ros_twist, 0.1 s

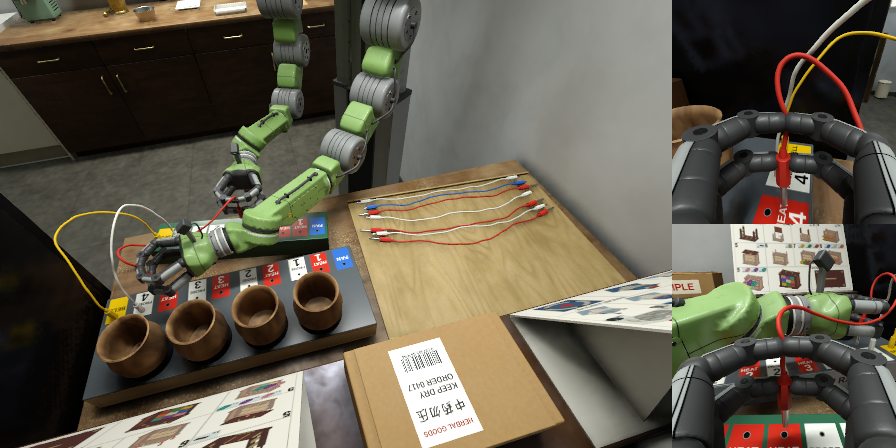R 588 155 1022, 70 71 -3, 71 -70 1, 0, tips 18 -5 129, 18 5 129, -18 11 128, -18 -11 128. L 823 154 1020, 92 -39 -6, -40 -92 -1, 0, tips 19 5 130, 18 -5 130, -18 -11 128, -18 11 127. Base. Camera 807 687 1544, -47 -46 -75, -67 74 -4

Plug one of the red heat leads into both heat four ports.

right_twist: {linear: {x: 0.009, y: 0.007, z: -0.030}, angular: {x: 0.00, y: 0.00, z: 0.00}}
right_gripper: {position: 0.000}
right_thumb: {thumb_x: 0.000, thumb_y: 0.000, thumb_z: 0.000}
right_index: {index_x: 0.000, index_y: 0.000, index_z: 0.000}
right_middle: {middle_x: 0.000, middle_y: 0.000, middle_z: 0.000}
right_ring: {ring_x: 0.000, ring_y: 0.000, ring_z: 0.000}
left_twist: {linear: {x: 0.023, y: 0.017, z: -0.029}, angular: {x: 0.00, y: 0.00, z: 0.00}}
left_gripper: {position: 0.000}
left_thumb: {thumb_x: 0.000, thumb_y: 0.000, thumb_z: 0.000}
left_index: {index_x: 0.000, index_y: 0.000, index_z: 0.000}
left_middle: {middle_x: 0.000, middle_y: 0.000, middle_z: 0.000}
left_ring: {ring_x: 0.000, ring_y: 0.000, ring_z: 0.000}
cmd_vel: {linear: {x: 0.000, y: 0.000}, angular: {z: 0.00}}
